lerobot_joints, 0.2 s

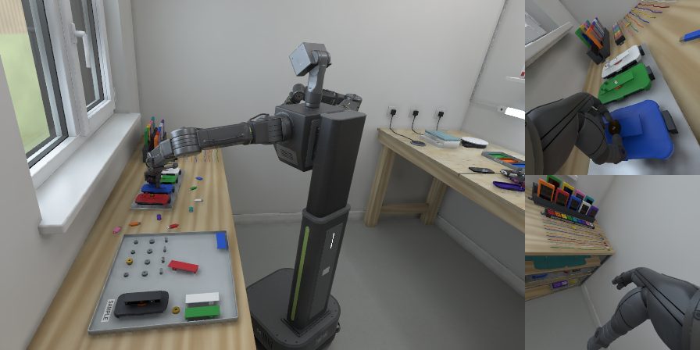R joints 101 73 -90 126 69 -75 56, 481 -266 1083, 0 -1 -100, 100 0 0, 81, tips 13 -11 103, 20 90 104, 5 89 105, -8 34 55, -18 33 50. L joints 76 77 -106 83 93 -23 -5, 510 479 841, -1 1 -100, -99 15 1, 13, tips 14 -21 91, 14 -57 92, 6 -36 63, -8 -34 55, -18 -33 50. Torso joints 739. Base. Camera -750 980 1525, 67 -62 -42, -65 -76 8
{"right_j1.pos": 101.4, "right_j2.pos": 72.5, "right_j3.pos": -90.3, "right_j4.pos": 125.8, "right_j5.pos": 68.7, "right_j6.pos": -74.9, "right_j7.pos": 55.8, "right_grip.pos": 100, "right_thumb_x.pos": 12.7, "right_thumb_y.pos": -10.7, "right_thumb_z.pos": 103.2, "right_index_x.pos": 20.0, "right_index_y.pos": 89.6, "right_index_z.pos": 103.9, "right_middle_x.pos": 5.1, "right_middle_y.pos": 89.1, "right_middle_z.pos": 105.0, "right_ring_x.pos": -8.0, "right_ring_y.pos": 34.2, "right_ring_z.pos": 55.2, "right_little_x.pos": -18.0, "right_little_y.pos": 32.9, "right_little_z.pos": 50.2, "left_j1.pos": 75.5, "left_j2.pos": 76.8, "left_j3.pos": -106.2, "left_j4.pos": 82.6, "left_j5.pos": 93.4, "left_j6.pos": -22.9, "left_j7.pos": -4.8, "left_grip.pos": 16, "left_thumb_x.pos": 14.1, "left_thumb_y.pos": -21.2, "left_thumb_z.pos": 90.5, "left_index_x.pos": 14.1, "left_index_y.pos": -57.5, "left_index_z.pos": 91.9, "left_middle_x.pos": 5.5, "left_middle_y.pos": -36.3, "left_middle_z.pos": 62.7, "left_ring_x.pos": -8.4, "left_ring_y.pos": -33.7, "left_ring_z.pos": 55.4, "left_little_x.pos": -17.7, "left_little_y.pos": -33.1, "left_little_z.pos": 50.3, "t1.pos": 739.1, "forward.pos": 0.0, "left.pos": 0.0, "turn_left.pos": 0.0}

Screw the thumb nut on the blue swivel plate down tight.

{"right_j1.pos": 101.4, "right_j2.pos": 72.5, "right_j3.pos": -90.3, "right_j4.pos": 125.7, "right_j5.pos": 68.7, "right_j6.pos": -74.9, "right_j7.pos": 55.8, "right_grip.pos": 99, "right_thumb_x.pos": 12.7, "right_thumb_y.pos": -10.8, "right_thumb_z.pos": 103.3, "right_index_x.pos": 19.9, "right_index_y.pos": 89.5, "right_index_z.pos": 103.9, "right_middle_x.pos": 5.0, "right_middle_y.pos": 89.3, "right_middle_z.pos": 104.9, "right_ring_x.pos": -8.0, "right_ring_y.pos": 34.4, "right_ring_z.pos": 54.5, "right_little_x.pos": -17.9, "right_little_y.pos": 32.9, "right_little_z.pos": 49.6, "left_j1.pos": 76.6, "left_j2.pos": 77.0, "left_j3.pos": -107.4, "left_j4.pos": 83.9, "left_j5.pos": 86.4, "left_j6.pos": -22.3, "left_j7.pos": 5.1, "left_grip.pos": 10, "left_thumb_x.pos": 14.2, "left_thumb_y.pos": -24.0, "left_thumb_z.pos": 90.5, "left_index_x.pos": 15.1, "left_index_y.pos": -52.7, "left_index_z.pos": 91.9, "left_middle_x.pos": 5.5, "left_middle_y.pos": -36.3, "left_middle_z.pos": 62.8, "left_ring_x.pos": -8.4, "left_ring_y.pos": -33.7, "left_ring_z.pos": 55.3, "left_little_x.pos": -17.4, "left_little_y.pos": -33.1, "left_little_z.pos": 50.5, "t1.pos": 739.0, "forward.pos": -0.3, "left.pos": -0.1, "turn_left.pos": 0.0}
